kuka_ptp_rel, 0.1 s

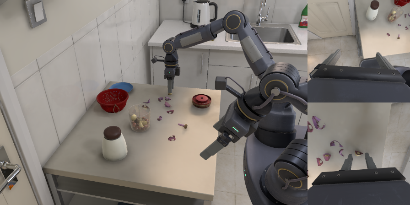R joints 18 38 2 72 -16 67 -11, 537 -377 912, 0 9 -100, 1 -100 -9, 39. L joints -35 -35 -15 116 -31 72 6, 310 282 1151, 53 -12 -84, -21 -98 0, 110. Torso joints 484. Base. Camera 315 846 1610, 21 -82 -53, -97 -23 -3

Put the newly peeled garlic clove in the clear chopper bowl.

R: PTP_REL {A1 0.26, A2 0.47, A3 -0.03, A4 0.08, A5 0.08, A6 -0.41, A7 -0.21}
